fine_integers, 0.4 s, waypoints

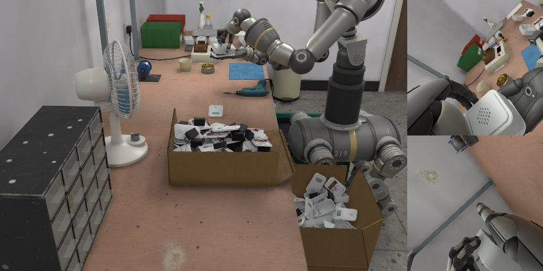R 602 -32 983, 52 20 83, 81 18 -55, 24, tips 47 87 62, 23 119 83, 3 129 86, -15 121 82, -33 101 74. L 606 -7 967, 22 -14 -97, -32 93 -21, 49, tips 12 -6 104, 20 -68 105, 6 -68 105, -8 -36 47, -19 -35 43. Camera 791 1845 1533, -4 -88 -48, -100 5 -1
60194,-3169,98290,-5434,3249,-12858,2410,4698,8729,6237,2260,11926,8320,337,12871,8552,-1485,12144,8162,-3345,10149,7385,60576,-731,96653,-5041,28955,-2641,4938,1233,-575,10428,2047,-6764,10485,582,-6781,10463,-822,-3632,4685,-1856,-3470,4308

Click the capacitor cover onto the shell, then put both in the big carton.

60187,-3147,98333,-5427,3223,-12870,2389,4658,8781,6261,2289,12095,8040,327,12882,8538,-1495,12147,8157,-3416,10427,6899,60558,-701,96754,-5088,28812,-2812,3433,1733,-4975,9127,1865,-4795,10102,485,-4761,9850,-834,-3544,4761,-1827,-3476,4313
